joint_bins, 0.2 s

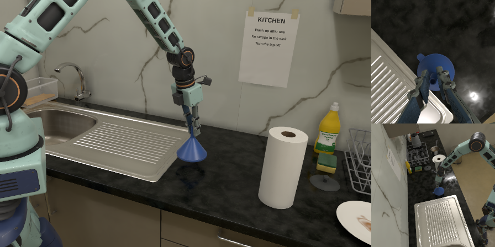R joints -16 39 0 101 0 25 0, 588 157 146, 25 7 -96, 27 -96 0, 17. Torso joints 424. Camera 147 -717 594, 39 83 -40, 91 -41 4

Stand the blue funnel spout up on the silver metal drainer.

113 118 129 135 124 132 133 17 128
